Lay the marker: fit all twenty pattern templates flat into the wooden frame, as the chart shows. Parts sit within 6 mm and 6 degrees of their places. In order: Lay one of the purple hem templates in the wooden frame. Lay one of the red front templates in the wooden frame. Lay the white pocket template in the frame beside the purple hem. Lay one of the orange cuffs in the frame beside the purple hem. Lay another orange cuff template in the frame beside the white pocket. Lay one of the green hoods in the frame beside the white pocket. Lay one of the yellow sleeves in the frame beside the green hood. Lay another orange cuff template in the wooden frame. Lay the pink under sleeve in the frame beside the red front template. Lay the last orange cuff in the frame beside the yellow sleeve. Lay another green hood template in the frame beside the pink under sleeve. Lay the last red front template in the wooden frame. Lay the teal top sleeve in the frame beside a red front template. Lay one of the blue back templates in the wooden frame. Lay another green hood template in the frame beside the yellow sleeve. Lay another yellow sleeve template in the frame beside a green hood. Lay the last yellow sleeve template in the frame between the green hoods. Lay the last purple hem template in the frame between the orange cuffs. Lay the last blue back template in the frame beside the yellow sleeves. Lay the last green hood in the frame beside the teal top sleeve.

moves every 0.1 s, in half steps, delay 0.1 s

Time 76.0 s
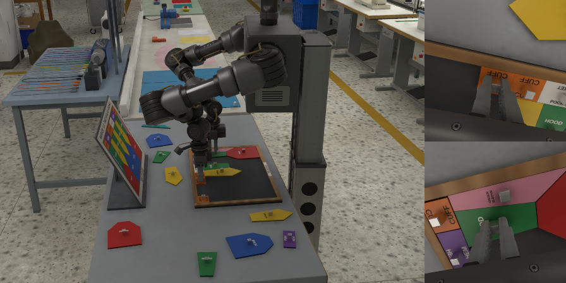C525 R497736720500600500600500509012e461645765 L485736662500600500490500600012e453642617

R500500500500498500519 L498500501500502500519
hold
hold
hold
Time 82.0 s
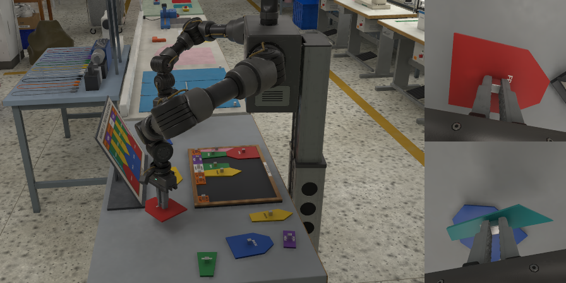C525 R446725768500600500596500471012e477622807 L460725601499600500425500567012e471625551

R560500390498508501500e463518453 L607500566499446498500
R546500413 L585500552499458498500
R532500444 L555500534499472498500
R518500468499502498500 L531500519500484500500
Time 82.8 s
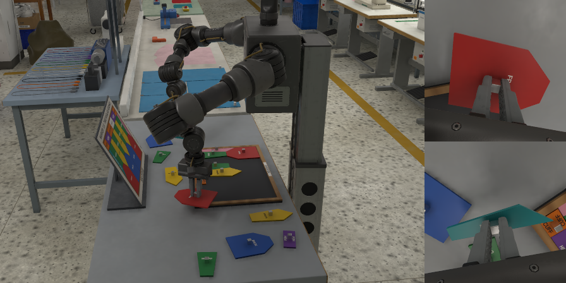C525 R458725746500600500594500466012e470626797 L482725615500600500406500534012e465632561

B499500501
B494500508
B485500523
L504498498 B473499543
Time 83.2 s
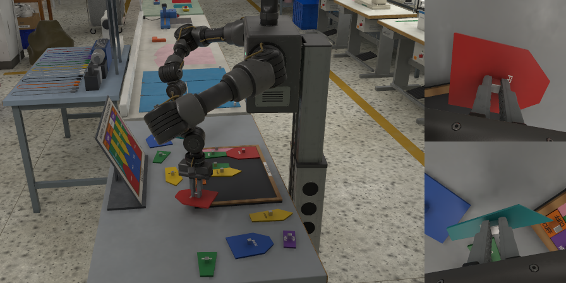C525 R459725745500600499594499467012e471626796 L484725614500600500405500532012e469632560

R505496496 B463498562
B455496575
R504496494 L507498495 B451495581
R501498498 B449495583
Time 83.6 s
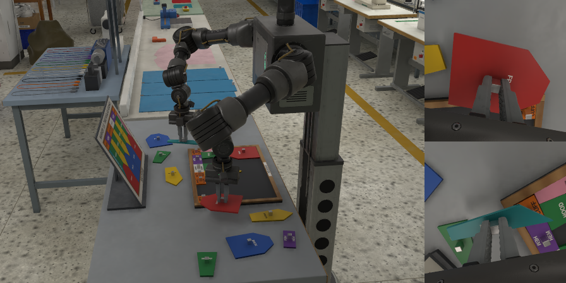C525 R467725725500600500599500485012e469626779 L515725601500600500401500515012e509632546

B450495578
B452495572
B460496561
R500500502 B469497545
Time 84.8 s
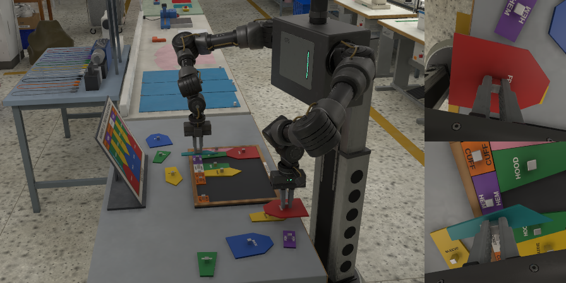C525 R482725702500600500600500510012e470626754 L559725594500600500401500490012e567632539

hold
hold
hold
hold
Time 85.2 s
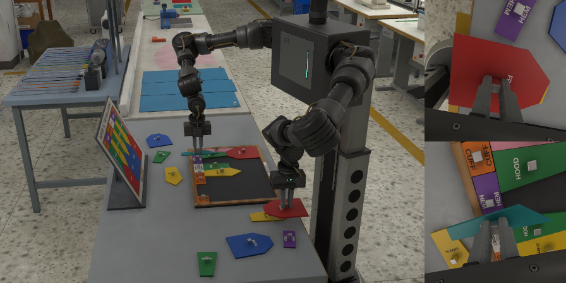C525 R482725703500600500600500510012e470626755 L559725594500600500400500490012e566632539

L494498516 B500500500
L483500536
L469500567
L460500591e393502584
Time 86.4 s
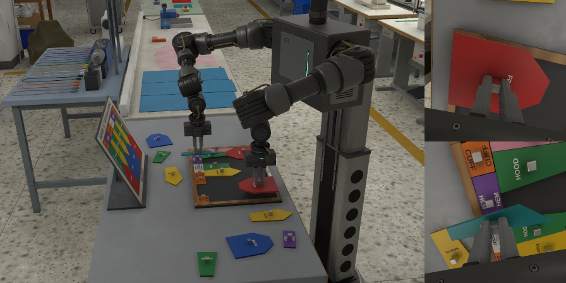C525 R482725703500600500600500510012e470626755 L539728640501600500400500491012e528633586

L496532510
hold
hold
hold
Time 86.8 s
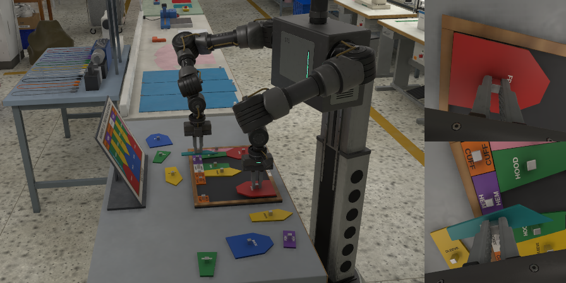C525 R482725703500600500600500510012e470625755 L538732641500600500400500491012e528636587

L502504502
L502508502
L502512502
L502512500
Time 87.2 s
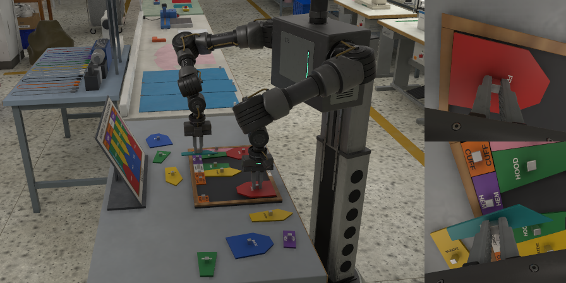C525 R482725703500600500600500510012e470625755 L538734641500600500400500491012e529637587

L504510498
L506508496
hold
L504502498500498500519
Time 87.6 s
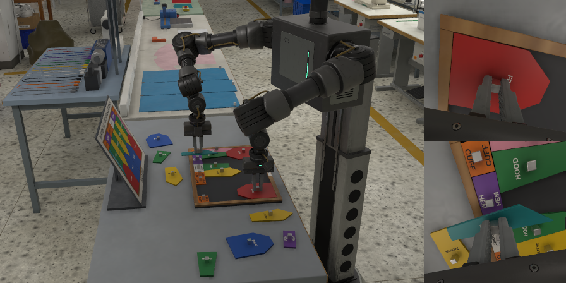C525 R482725703500600500600500510012e470625755 L539736641500600500400500491012e529639587

hold
L502500500498500500500
hold
hold
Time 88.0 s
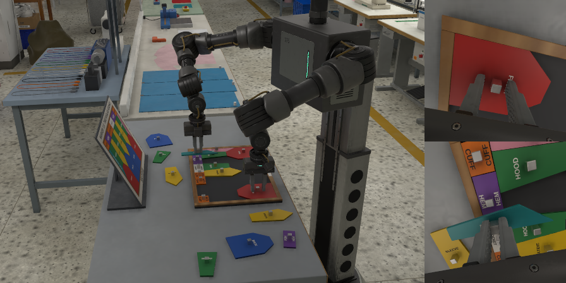C525 R482725703500600500600500510012e470625755 L539736641500600500400500490031e529639587

hold
R506500486 L500478500
R513500468 L500460496
R523500438 L496452482
R531498419 L495464462500498500500
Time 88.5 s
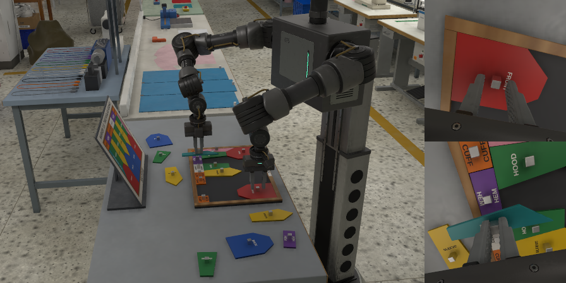C525 R483725699500600500600500510012e470627749 L539731640500600500400500490031e528635586

R540498399 L489478430500496500500
R544498391e504510378 L484492404502494500500
R546500387e510508374 L480500382500494500500e554472387
R546500387 L478500374500492500500e564470387
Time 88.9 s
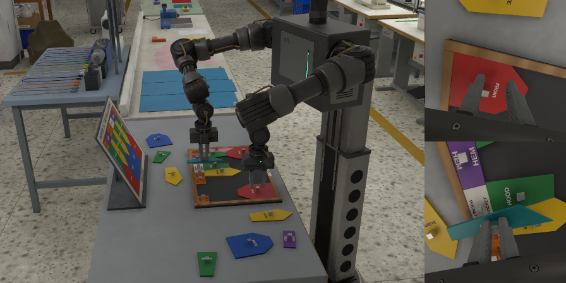C525 R491725680500600500600500510012e470629727 L536727626500600500401500487031e535629569

R544500389 L478500372500492500500e572472393
R544498391 L476498372500492500500e576470401
R544498389 L478500370500494500500
R544500389e546490381 L478498370500494500500
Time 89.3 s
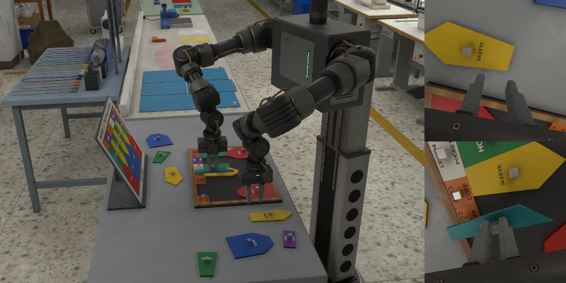C525 R499725658500600500600500510012e476631704 L532727601500600500402500482031e549624550

R544500389e552484383 L480500370500492500500
R542500391 L478500374500492500500
R538508409 L480506384500492500500
R529520426 L482510402
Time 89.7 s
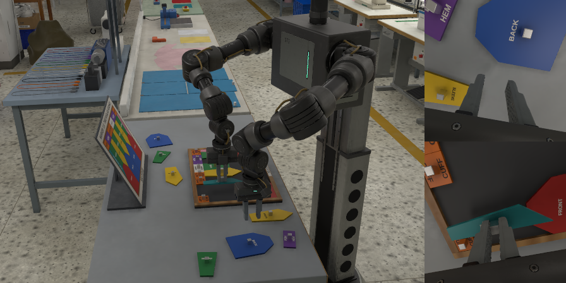C525 R508725636500600500600500510012e486629684 L528727576500600500403500478031e562620539

R517536454 L487514430498496500500
R508544474 L491514454
R502532492 L494510476
hold
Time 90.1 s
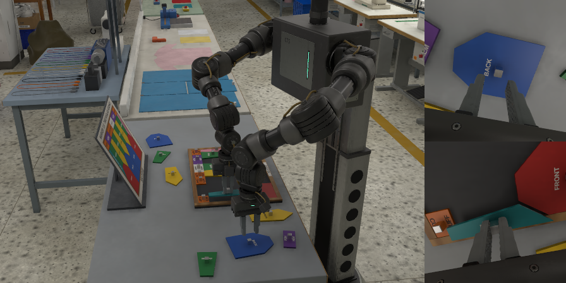C525 R511732628500600500600500510012e492635678 L526730563501600500403501475031e565621537

hold
hold
R500500500
R502504500 L502506500
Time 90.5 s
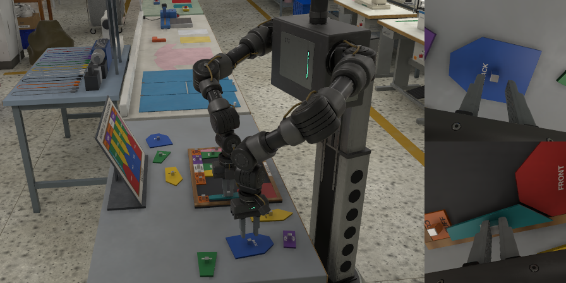C525 R511732628500600500600500510012e492635678 L525730562500600500403500475031e565621537

R502508502 L502518502500498502500
R502512502 L502528502e494514506
R500514502 L500532502
R500512500 L500528500
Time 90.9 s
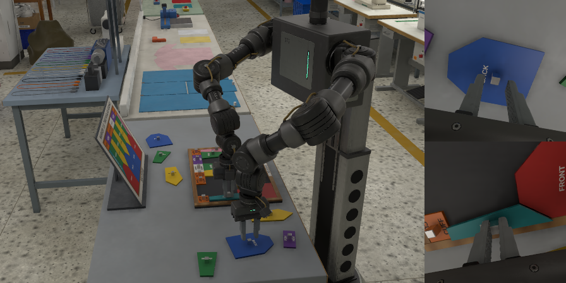C525 R511734628500600500600500510012e493636678 L526734562500600500403500475031e564624538

R502510498 L502522502
L500512500
L500506500
hold
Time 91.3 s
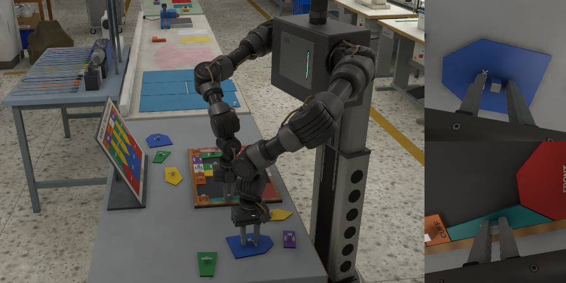C525 R511736628500600500600500510012e494637678 L526738562500600500403499474031e564626539

hold
hold
R500500500500500500519 L500500502500500500469
hold
hold
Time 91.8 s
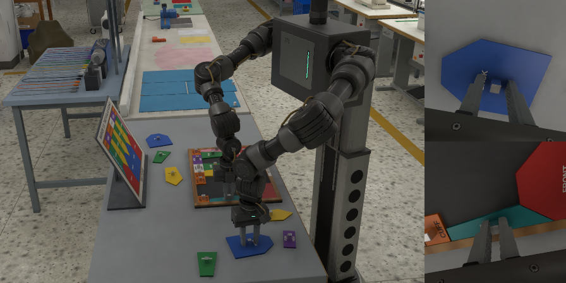C525 R511736628500600500600500510020e494637678 L526738563499600500403499474031e564626539

hold
hold
R500500500 L500498500
hold
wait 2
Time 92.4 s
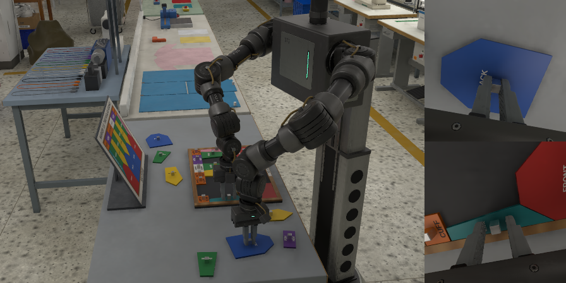C525 R511736628500600500600500510031e494637678 L526738563500600500403500474012e564626539

R500480500 L500478500
R500460502500502500500 L502458502500502500500
R490452514500508500500 L502444514500514500500
R479460530500516500500 L503446532500528498500
R461476553500528500500 L505458560500552498500
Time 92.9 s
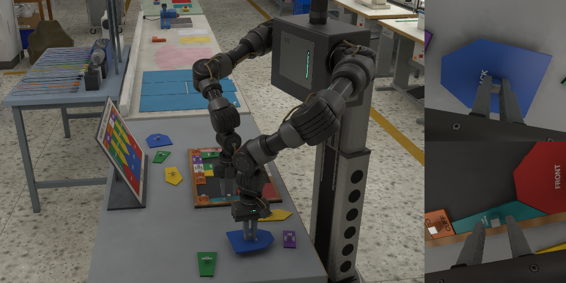C525 R510729629500600500600500507031e490633681 L526730564499600500402499480012e564620538

R447490571500540500500 L507476582500570500500
R434500587502548500500 L508490600500588500500e445488537
R430502593500552500500 L510496606500594500500e443504543
R428500597500554500500 L510498610500598498500e441516549
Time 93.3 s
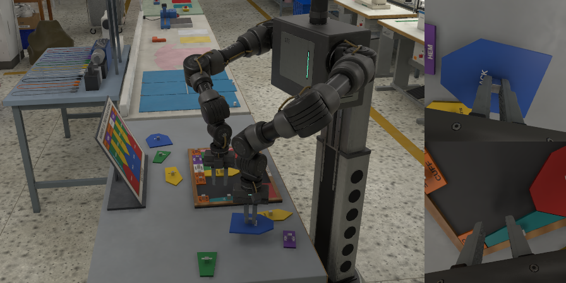C525 R500727643500600500598500480031e480633696 L527726580500600500404500528012e555618544

R428500599500554500500 L512500610500598500500
R428498597500554500500 L512500612500598500500
R428500595500554500500 L510498610500596500500
R426500597500554500500 L512498610500598500500
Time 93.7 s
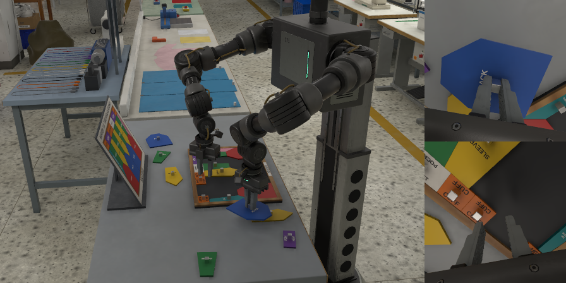C525 R486727661500600500584500446031e473634718 L529726601500600500442500581012e543621556

R428500595500554500500e482492598 L512498610500598500500e432504591
R430500597500554500500 L512500610502598500500e436504599
R430498595500554500500 L510500610500596500500e438500605
R428498597500554500500 L512500608500598500500
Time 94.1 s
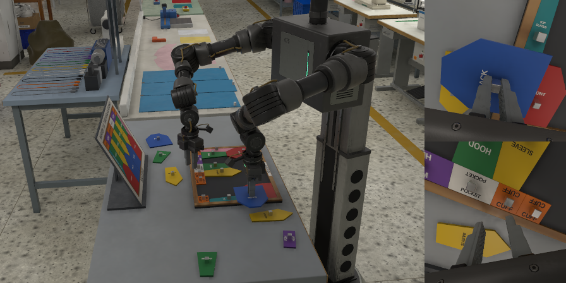C525 R472727680500600500559500419031e470632737 L531726623500600500505500600012e530622575

R426500595500554500500 L510498610500598500500
R428500597500554500500 L510498610500598500500
R428500597500554500500 L510498610500598500500
R428500595500554500500 L512500608500598500500e480520606
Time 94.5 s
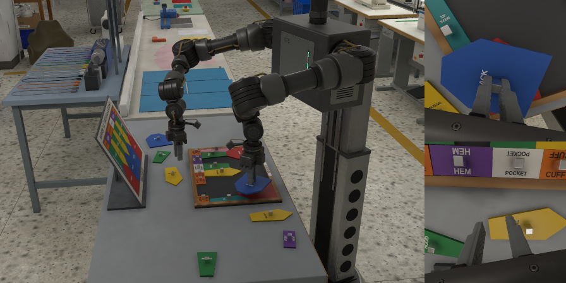C525 R458727699500600500526500404031e471631753 L533726644500600500565500576012e522623597

R430500593500554500500 L512500606500596500500e492542590
R437504585500548500500 L510504594500584500500e499544578
R447512571500540502500 L507512572500566500500
R459516551502530502500 L503528546502542500500e505532542
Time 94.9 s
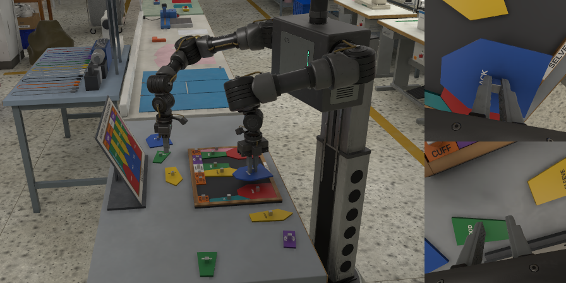C525 R445728716500600500492500400031e473631763 L535727664500600500597500525012e521630613

R473516536502522500500 L504540526502524500500e512550516
R486508516 L502530508e512542502
Le506520500
L500500498
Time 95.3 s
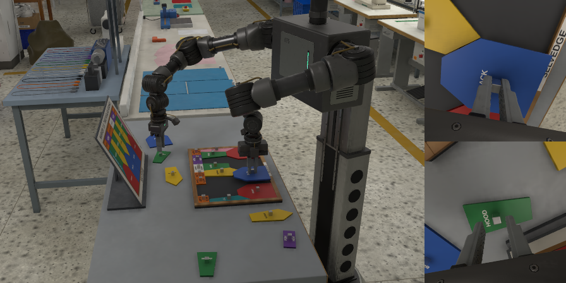C525 R440730723500600500479500402031e474632763 L536732668500600500600500510012e523636615

L502500500500500500500
hold
R500506500 L500502500
R498516498 L500506498
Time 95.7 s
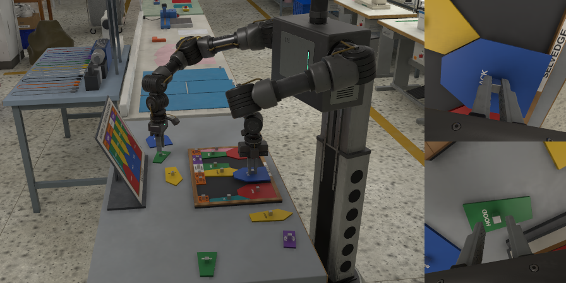C525 R440730723500600500480500402031e474632763 L536733668500600500600500510012e523637615

R500526498 L500512498
R500530500 L500514498
R502528502 L502512500
R500522500 L504508500
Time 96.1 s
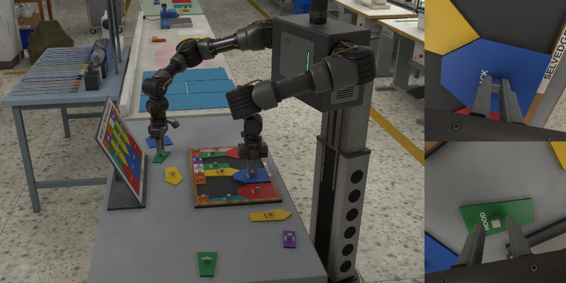C525 R440735722500600501480501402031e474635761 L536735668500600500600500510012e524638615

R500514498500500502469 L504504500
R500508500
L502502500500502500519
R500500500 L502500500
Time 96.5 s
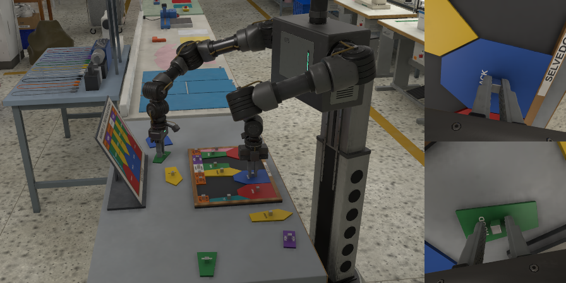C525 R440738722500600500480500402014e474637761 L536736668500600500600500510012e524639615

L502500500
L502500500500500500500
hold
hold
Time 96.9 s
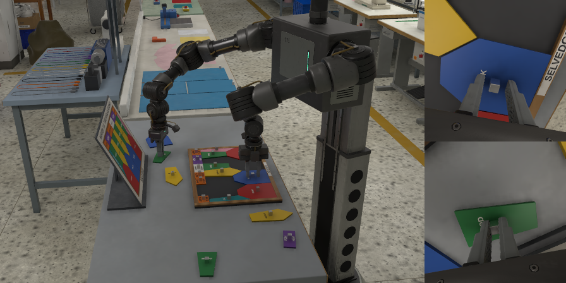C525 R440738722500600500480500402012e474637761 L537736668500600500600500509031e524639616

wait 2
R500480500e496482506 L500480500
R504460498498498500500 L500460496
R512444488498490500500 L500452486
R528446476500478498500 L504462472
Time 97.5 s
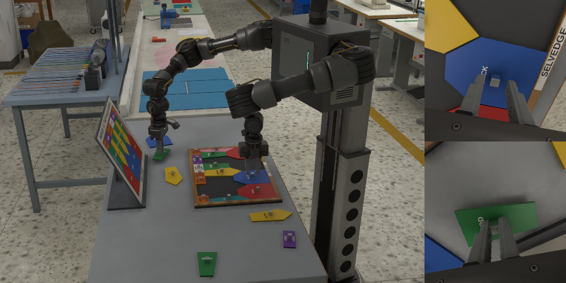C525 R440732722499600500482499402012e474633763 L536730667500600500600500509031e522635614

R549458455502458498500 L509478452500498500500
R569474435502442500500 L513490430
R583490421500430500500 L513498414500498500500
R589496416500424500500e489498456 L514500408500498500500
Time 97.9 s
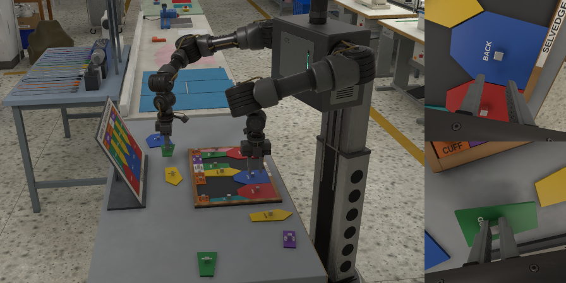C525 R452726711499600500516500401012e473630761 L538727656499600500599500510031e523632603

R593498416500420498500e487498442 L516500406498496498500
R596498414500420498500e487502432 L516500406
R595500416500420498500e489504422 L516500406500498500500
R593500416500420500500e493508414 L516500406500498500500
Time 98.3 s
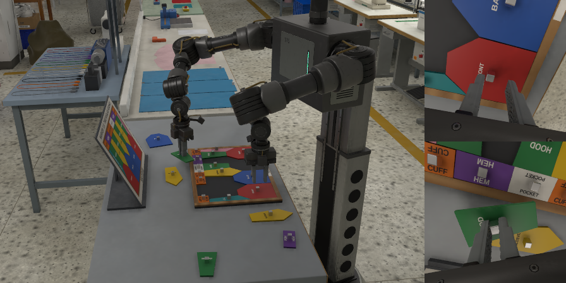C525 R470726694500600500565500424012e470630748 L541727637500600500599500512031e527631585

R591500416500422500500e498510408 L516500406500496500500
R595500414500422500500e502512400 L516502406
R595500414500422500500e508512392 L516500406
R591498416500422500500e512496384 L514500410500498500500
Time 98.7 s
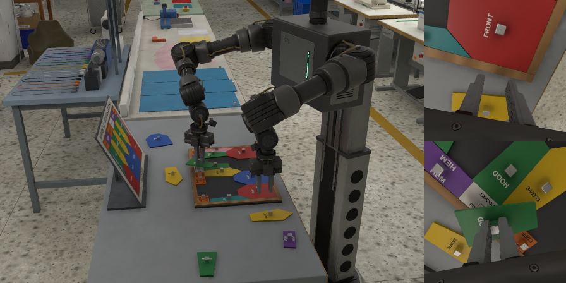C525 R489726678499600500595501468012e470632729 L544727619500600500599500514031e537629566

R579504427500432498500e514486394 L513506418
R563512443500446498500e518492410 L513512430500498500500
R541528465500466500500 L509516446500498500500
R520540480500482500500 L505514466
